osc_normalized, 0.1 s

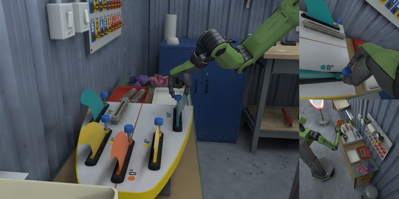R 443 -432 157, 0 0 -100, 20 -98 0, 15, tips 15 26 125, 15 66 126, 7 45 70, -10 42 62. Base. Camera 1127 137 485, -64 -67 -36, -73 69 1

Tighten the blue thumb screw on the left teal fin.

[0.000, 0.000, 0.000, 0.000, 0.000, 0.000, 0.65, -0.034, 0.004, 0.000, 0.031, -0.006, 0.000, 0.000, 0.000, 0.000, 0.000, 0.000, 0.000, 0.000, 0.000, 0.000]
